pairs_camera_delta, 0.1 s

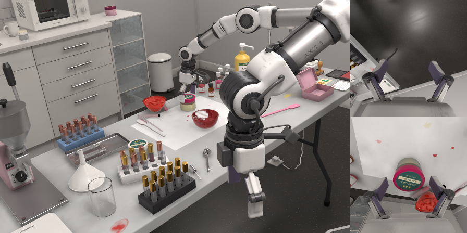R 57 -86 1651, 0 87 49, -51 42 -75, 96. L 133 158 701, 8 89 44, 21 42 -88, 96. Camera 717, -8 -89 -45

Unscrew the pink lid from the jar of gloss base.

R: position x=+0 y=+4 z=+3 rotation rx=+0.0 ry=-0.1 rz=+0.2 | L: position x=+0 y=+0 z=+0 rotation rx=+0.0 ry=+0.0 rz=+0.1
